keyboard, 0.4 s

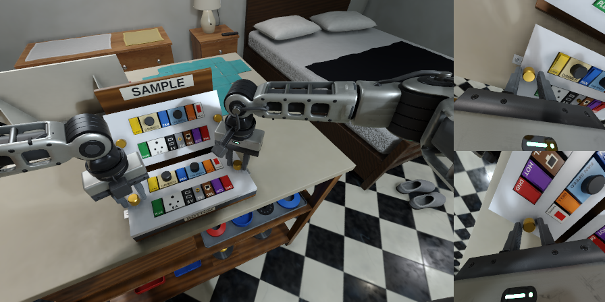R 29 441 348, -1 100 0, -94 -1 33, 33. L -228 444 241, 0 100 0, 86 0 52, 33. Base. Head -8 48. Camera 504, 0 75 66, 100 0 0

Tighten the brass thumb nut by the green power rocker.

R> q45 L> q46
